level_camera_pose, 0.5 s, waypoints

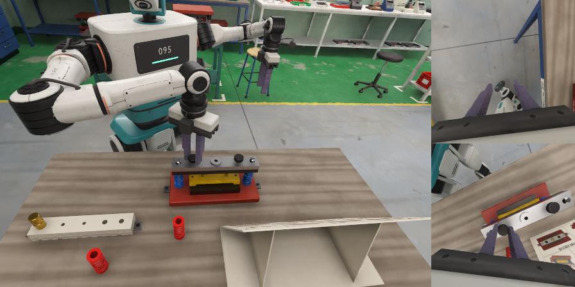R -33 487 490, 0 100 0, 89 0 -46, 29. L 247 464 945, 0 100 0, 11 0 -99, 60. Base. Camera 643, 5 66 75, 100 -7 0
R492622372500600500589500454029 L562616486500600500511500401060 B500500500

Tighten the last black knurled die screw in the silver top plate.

R492622373500600500502500400023
